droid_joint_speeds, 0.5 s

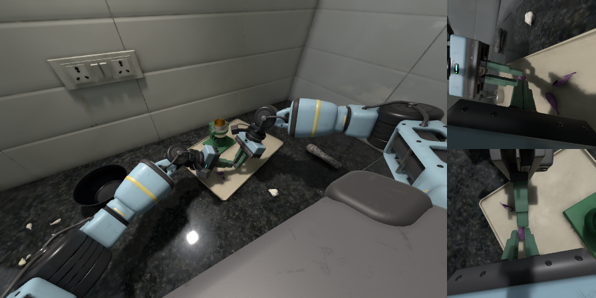R joints 103 61 -94 100 -74 62 -58, 488 -262 50, 0 46 -89, 100 0 0, 14. L joints 80 -6 -68 56 -77 51 -151, 496 -231 51, -16 -87 -46, 0 47 -88, 0. Torso joints 440. Base. Head -27 45. Camera 168 -37 514, 63 -32 -71, -46 -89 0

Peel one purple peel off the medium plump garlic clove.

[0.00, 0.00, 0.00, 0.00, 0.00, 0.00, 0.00, 0.91, 0.00, 0.01, 0.00, 0.02, 0.00, 0.00, 0.01, 0.88, 0.000, 0.000, 0.000, 0.000, 0.00, 0.00]
